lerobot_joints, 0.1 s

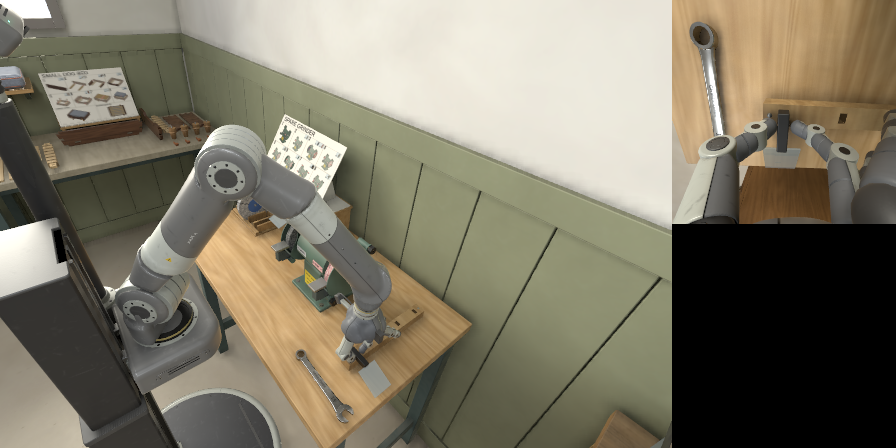R joints 40 28 5 115 -13 44 -47, 453 -272 57, 0 4 -100, 100 2 0, 18, tips 0 -22 176, 30 125 157, 0 20 178, -30 125 157. Torso joints 762. Base. Camera 34 -645 882, 52 62 -58, 79 -61 5
{"j1.pos": 40.2, "j2.pos": 27.6, "j3.pos": 5.2, "j4.pos": 115.3, "j5.pos": -12.7, "j6.pos": 44.5, "j7.pos": -47.4, "grip.pos": 12, "thumb_x.pos": 0.0, "thumb_y.pos": -21.9, "thumb_z.pos": 175.7, "index_x.pos": 30.3, "index_y.pos": 124.7, "index_z.pos": 156.7, "middle_x.pos": 0.0, "middle_y.pos": 19.5, "middle_z.pos": 178.1, "ring_x.pos": -30.3, "ring_y.pos": 124.6, "ring_z.pos": 157.1, "t1.pos": 762.3, "forward.pos": 0.0, "left.pos": 0.0, "turn_left.pos": 0.0}

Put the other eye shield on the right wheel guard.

{"j1.pos": 40.2, "j2.pos": 27.6, "j3.pos": 5.2, "j4.pos": 115.3, "j5.pos": -12.7, "j6.pos": 44.5, "j7.pos": -47.3, "grip.pos": 6, "thumb_x.pos": 0.0, "thumb_y.pos": -16.9, "thumb_z.pos": 175.7, "index_x.pos": 30.3, "index_y.pos": 124.3, "index_z.pos": 156.5, "middle_x.pos": 0.0, "middle_y.pos": 14.5, "middle_z.pos": 178.1, "ring_x.pos": -30.3, "ring_y.pos": 124.7, "ring_z.pos": 157.3, "t1.pos": 762.3, "forward.pos": 0.1, "left.pos": 0.0, "turn_left.pos": 0.0}
